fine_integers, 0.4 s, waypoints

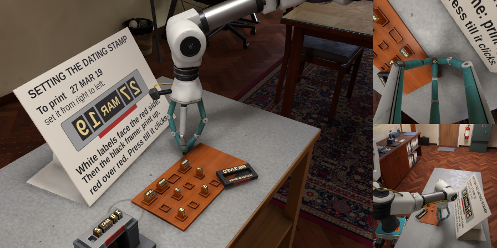R 572 -190 25, 0 1 -100, 31 -95 -1, 6, tips 0 -13 199, 10 7 199, -3 1 198. Base. Camera 190 571 650, 37 -75 -55, -89 -45 0
57245,-19026,2530,-30931,-4860,-33,621,0,-1328,19874,983,715,19919,-271,148,19788,0,0,0

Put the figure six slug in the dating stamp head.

57302,-18802,4390,-30940,-4724,-19,0,0,-750,19683,202,11,19622,291,-184,19545,-1,1,0
